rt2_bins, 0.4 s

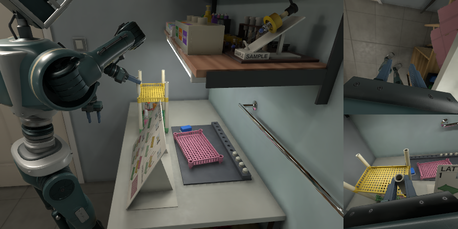R 491 28 326, 79 -37 -49, -42 -91 0, 20. L 331 270 62, 0 0 -100, 70 -71 0, 46. Base. Camera -180 -868 670, 65 62 -44, 70 -72 0

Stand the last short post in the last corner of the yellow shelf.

0 128 128 116 128 130 128 255 128 128 128 128 128 128 149 128 128 128
